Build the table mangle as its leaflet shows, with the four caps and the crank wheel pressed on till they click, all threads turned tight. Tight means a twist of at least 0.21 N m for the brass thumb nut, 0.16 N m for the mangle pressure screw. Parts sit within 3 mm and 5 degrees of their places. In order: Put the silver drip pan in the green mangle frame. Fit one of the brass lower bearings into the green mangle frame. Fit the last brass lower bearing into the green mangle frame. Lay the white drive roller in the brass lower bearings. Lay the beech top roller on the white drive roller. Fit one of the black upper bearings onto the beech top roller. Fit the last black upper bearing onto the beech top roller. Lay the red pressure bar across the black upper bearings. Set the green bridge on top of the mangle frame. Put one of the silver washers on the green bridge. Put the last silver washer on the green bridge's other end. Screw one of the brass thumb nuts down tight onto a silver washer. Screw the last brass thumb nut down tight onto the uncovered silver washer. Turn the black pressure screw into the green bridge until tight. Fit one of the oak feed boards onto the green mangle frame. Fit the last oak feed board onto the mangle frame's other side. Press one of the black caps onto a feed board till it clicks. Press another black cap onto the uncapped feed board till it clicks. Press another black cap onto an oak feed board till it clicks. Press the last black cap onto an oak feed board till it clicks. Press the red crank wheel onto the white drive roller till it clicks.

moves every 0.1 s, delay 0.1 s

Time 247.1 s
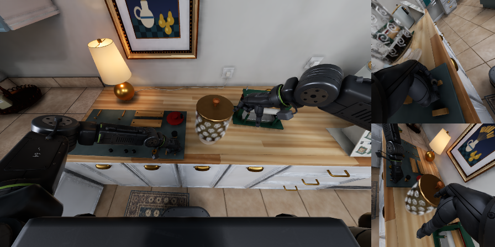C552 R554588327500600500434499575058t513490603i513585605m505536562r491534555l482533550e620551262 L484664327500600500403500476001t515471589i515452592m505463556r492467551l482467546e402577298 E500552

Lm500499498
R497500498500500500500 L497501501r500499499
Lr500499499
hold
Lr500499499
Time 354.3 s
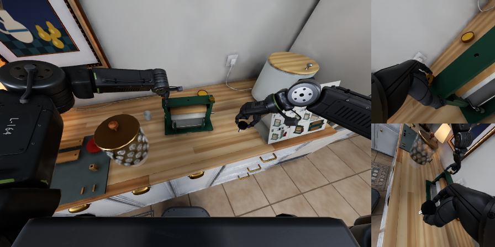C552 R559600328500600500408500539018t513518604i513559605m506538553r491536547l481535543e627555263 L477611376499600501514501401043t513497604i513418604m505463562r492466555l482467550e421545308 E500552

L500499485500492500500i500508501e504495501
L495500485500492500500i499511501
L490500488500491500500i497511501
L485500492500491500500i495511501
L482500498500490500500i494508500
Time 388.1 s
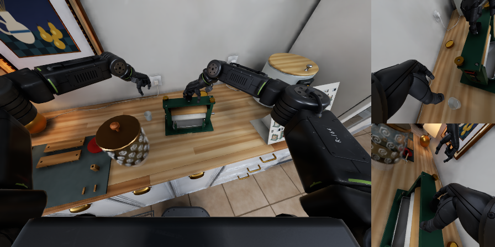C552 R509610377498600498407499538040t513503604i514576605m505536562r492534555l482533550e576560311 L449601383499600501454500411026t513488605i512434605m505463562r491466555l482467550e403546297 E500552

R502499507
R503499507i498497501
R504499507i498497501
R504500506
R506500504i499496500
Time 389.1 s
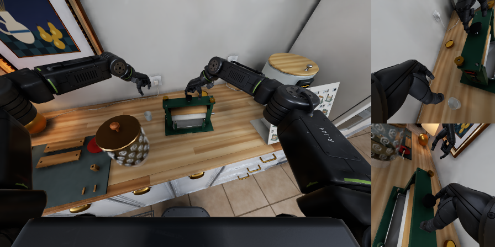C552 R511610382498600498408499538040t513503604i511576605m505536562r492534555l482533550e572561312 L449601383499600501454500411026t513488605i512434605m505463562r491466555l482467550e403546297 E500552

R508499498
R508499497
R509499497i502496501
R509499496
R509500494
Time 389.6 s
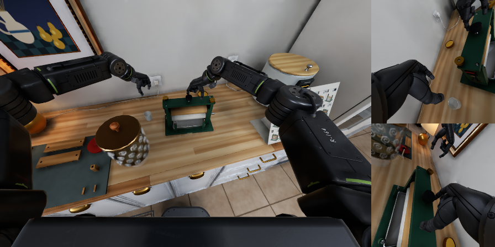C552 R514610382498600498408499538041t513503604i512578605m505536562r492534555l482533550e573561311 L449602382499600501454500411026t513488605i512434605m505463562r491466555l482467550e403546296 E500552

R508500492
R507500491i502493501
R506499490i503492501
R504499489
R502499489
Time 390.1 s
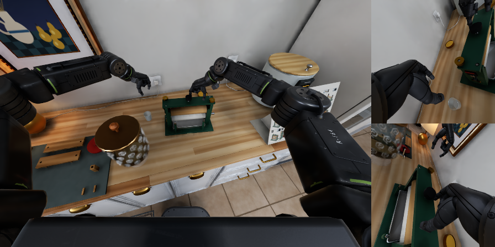C552 R516610381498600498408499539040t513503604i511575605m505536562r492534555l482533550e577561310 L449602382499600501454500411026t513488605i512434605m505463562r491466555l482467550e402546296 E500552

R500500488i505496500e505497498
R499500488i504500500e504498499
R497500489i504503500
R495500490i503507500
R494500491i502509500
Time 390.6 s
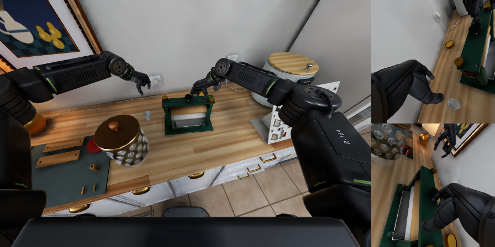C552 R517609378498600498408499539035t513503604i514566605m505536562r492534555l482533550e580559310 L449600383499600501454500411026t513488605i512434605m505463562r491466555l482467550e402546297 E500552

R493500492i501511500
R493500492i501514500
R491500494i500515499
R490500495i500516499
R489500497i500517498
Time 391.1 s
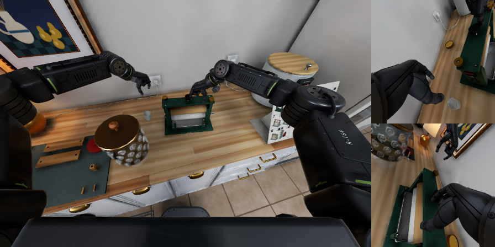C552 R515609375498600498408499538036t513503604i515567606m505536562r492534555l482533550e581559310 L449600383499600501454500411026t513488605i512434605m505463562r491466555l482467550e402546297 E500552

R488500498i500519498
R489500500i497520497
R490500502i496520496
R491500504i494514496
R493499504i494507497
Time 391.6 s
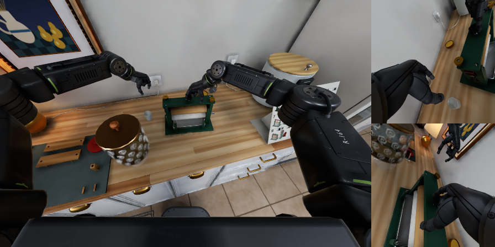C552 R512610375498600498407499537045t513503604i516585604m505536562r492534555l482533550e580560310 L449601383499600501454500411026t513488605i512434605m505463562r491466555l482467550e403546298 E500552

R495499502i496500499
R496499502i500490502
R496499502i501488503
R496499504i501489502
R497499505i501491502
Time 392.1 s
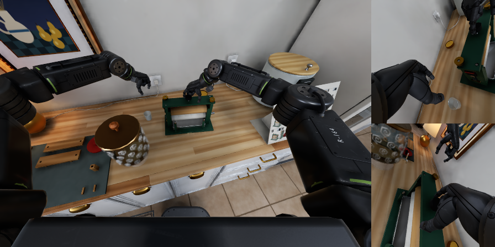C552 R509610377498600498408499538043t513503604i512582604m505536562r492534555l482533550e577560311 L449601383499600501454500411026t513488605i512434605m505463562r491466555l482467550e403546297 E500552

R499500506i501492501
R501500506i500493501
R503500506
R504500506
R505500506i498495500
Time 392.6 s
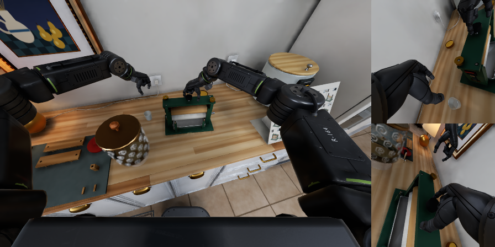C552 R509610379498600498407499538040t513503604i514576605m505536562r492534555l482533550e574560312 L450601383499600501454500411026t513488605i512434605m505463562r491466555l482467550e403546297 E500552

R506500505
R508499504i498495500
R509499503
R509499503
R509499501
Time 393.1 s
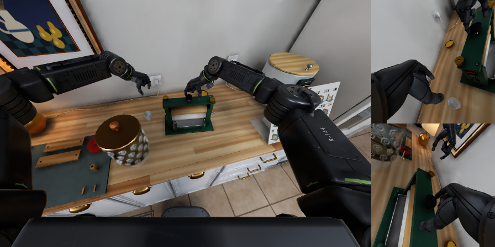C552 R511610382498600498407499538040t513503604i512576605m505536562r492534555l482533550e572561312 L450601383499600501454500411026t513488605i512434605m505463562r491466555l482467550e403546297 E500552

R509499499
R509499498
R509499497
R509499497i501494501
R509499495
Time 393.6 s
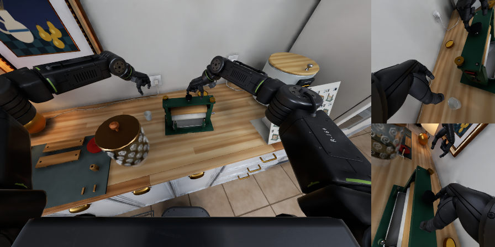C552 R513610382498600498408499538040t513503604i511576605m505536562r492534555l482533550e573561311 L449601382499600501454500411026t513488605i512434605m505463562r491466555l482467550e403546296 E500552

R508499493i502494501
R508499492
R507499491i503494501
R505499490
R503499489i504494501e505497499
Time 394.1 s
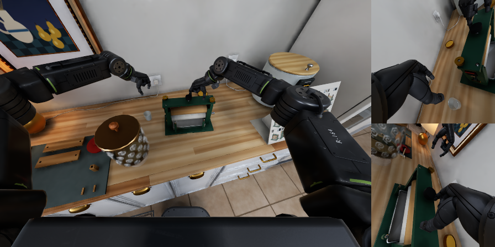C552 R516610381498600498408499539039t513503604i510574605m505536562r492534555l482533550e576561310 L449601382499600501454500411026t513488605i512434605m505463562r491466555l482467550e403545296 E500552

R501499489i505496500
R500499488i505499500
R498499488i504503500
R496500489i503506500
R494500490i502508500
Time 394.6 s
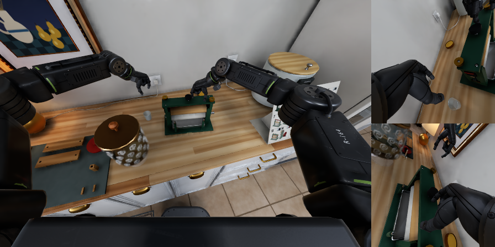C552 R517609378498600498408499539035t513503604i514566606m505536562r492534555l482533550e580559310 L449600382499600501454500411026t513488605i512434605m505463562r491466555l482467550e402545296 E500552

R493500491i501510500
R493500492i501513500
R492500493i500515499
R491500495i500516499
R490500496i500517498
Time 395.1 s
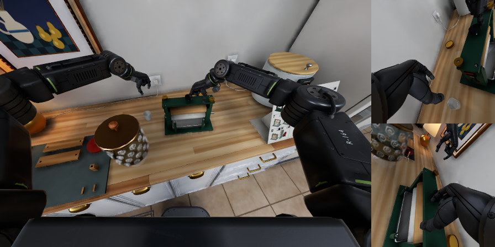C552 R515609376498600498408499538036t513503604i515567606m505536562r492534555l482533550e581559310 L449600383499600501454500411026t513488605i512434605m505463562r491466555l482467550e402546297 E500552

R489500497i499519497
R488500499i499520497
R489500501i497521496
R490500504i495519496
R492499504i494511497
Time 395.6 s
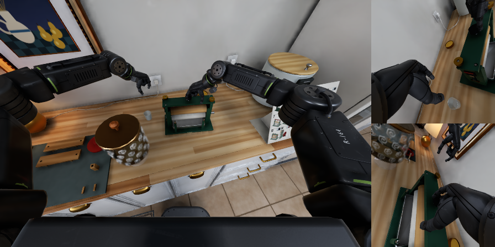C552 R512610375498600498407499537043t513503604i517582605m505536562r492534555l482533550e580559311 L449600383499600501454500411026t513488605i512434605m505463562r491466555l482467550e403546298 E500552

R494499503i495504498
R495498501i499492502
R496498501i501488503
R496498503i501488503
R497500505i501491502
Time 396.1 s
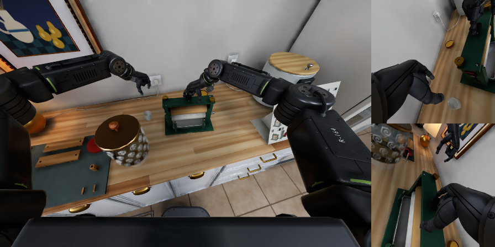C552 R509609376498600498407499538043t513503604i512582604m505536562r492534555l482533550e578559311 L449600383499600501454500411026t513488605i512434605m505463562r491466555l482467550e403545297 E500552

R498500506i501492501
R500500506i500493500
R502500506
R504500506i498496500
R505500506
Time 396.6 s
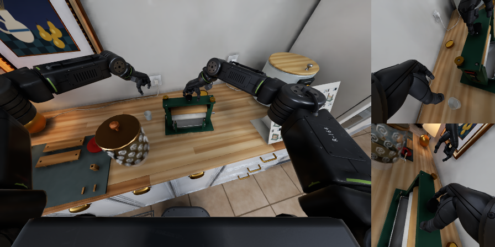C552 R509610379498600498407499538040t513503604i514576605m505536562r492534555l482533550e574560312 L450600383499600501454500411026t513488605i512434605m505463562r491466555l482467550e403546297 E500552

R505499505
R507499505
R508499504
R508499503i499495500
R508499501
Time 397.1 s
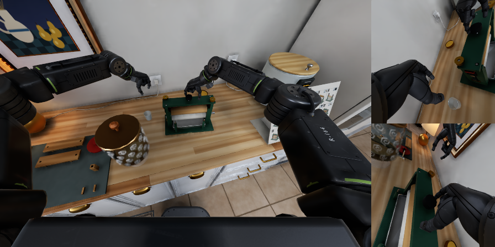C552 R510610382498600498408499538040t513503604i512576605m505536562r492534555l482533550e572560312 L450601383499600501454500411026t513488605i512434605m505463562r491466555l482467550e403545296 E500552

R508499500i500495501
R509499498
R509499498i501494501
R509499497
R509499496i502494500
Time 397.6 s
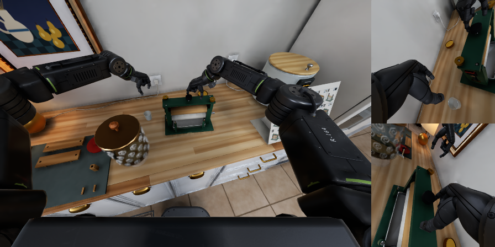C552 R513610382498600498408499538040t513503604i511576605m505536562r492534555l482533550e573561311 L449600382499600501454500411026t513488605i512434605m505463562r491466555l482467550e403545296 E500552

R508499494
R507499492
R507499491i503493501
R508498490
R506498489i504490501
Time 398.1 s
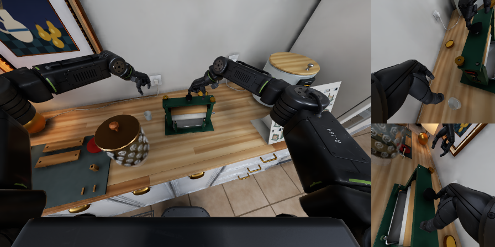C552 R516610381498600498408499539042t513503604i510580604m505536562r492534555l482533550e576561310 L450601382499600501454500411026t513488605i512434605m505463562r491466555l482467550e403545296 E500552

R505498488i505487502
R504498486i506485502e506497498
R501498496500499500500i507483502e492501502
R501498497i507480502e489504503
Ri507479502
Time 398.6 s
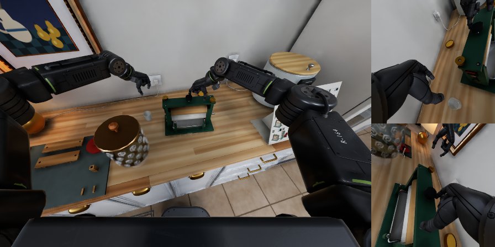C553 R516610380498600498408499540043t513503604i511582604m505536562r492534555l482533550e579560308 L449601382499600501454500411026t513488605i512434605m505463562r491466555l482467550e402545294 E500552

Ri506480501
Ri506479501
Ri506479501
R503496495t500504500i503487501
R502490498501497500500t500505500i501491501
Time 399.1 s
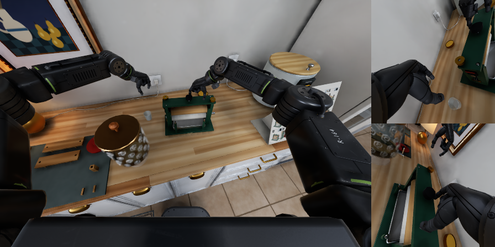C552 R516610381498600498408499540042t513503604i512578605m505536562r492534555l482533550e578560309 L450601382499600501454500411026t513488605i512434605m505463562r491466555l482467550e403545295 E500552

R498486500501496500500i501492500
R489486498t500503500i501495500
R478492496t500505500i500496500
R471499494t501513499i501488499m500500498r500500498l500500498
R472505494t499500500i500501500m501500500r500500501l500499500
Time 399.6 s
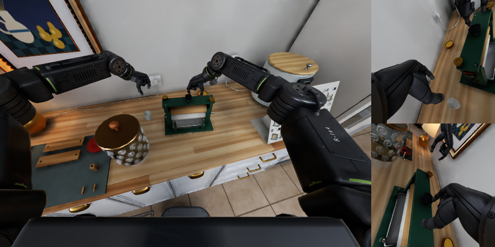C552 R512606382498600499407499537029t513510604i513568605m505536562r492534555l482533550e573559312 L449600383499600501454500411026t513488605i512434605m505463562r491466555l482467550e402545297 E500552

R482512494t500497500i500504500m500500501r500500501
R491514495r500500501l500500501
R498511496t500497500
R501505498
hold
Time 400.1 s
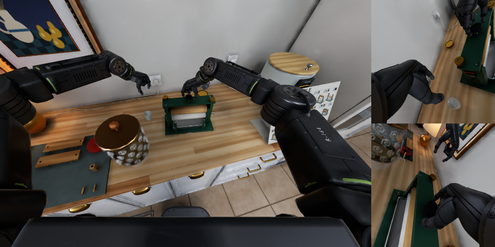C552 R506610380498600498407499537031t513509604i513570605m505536563r492534556l482533550e570561312 L449600383499600501454500411026t513488605i512434605m505463562r491466555l482467550e403545297 E500552

hold
hold
Rt500503500i500498500
R500499499t500506500i500495500
R499499501
Rt500505500i500495500
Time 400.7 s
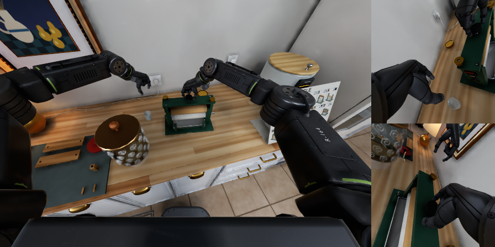C552 R506611381498600499407499537026t513513604i513567605m505536563r492534556l482533550e569562312 L449600383499600501454500411026t513488605i512434605m505463562r491466555l482467550e403545297 E500552

R499500500t500504500i500495500
hold
R500499499500501500500t500503500i500496500
R501499498500505500500t500499500i500496500
R501499498500511500500i500495500
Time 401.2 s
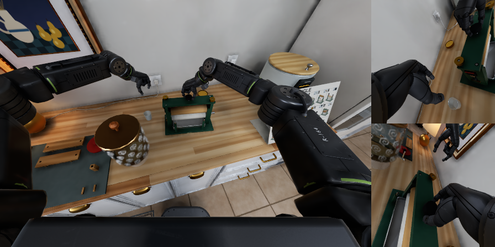C552 R505611381498600498407499537020t513516605i513561605m505536563r492534556l482533550e568562313 L449600383499600501454500411026t513488605i512434605m505463562r491466555l482467550e403545297 E500552

R501499498500515500500t501513497i501488497m500500499r500500499l500500499e508493499
R501499498500517500500t502529491i503473490m500500497r500500497l500500498
R502499498500518500500t505542481i506462479
R502498499500518500500m500500497l501500498
R502498499500518500500t509542480i508462479m500500497r500500498l501501498
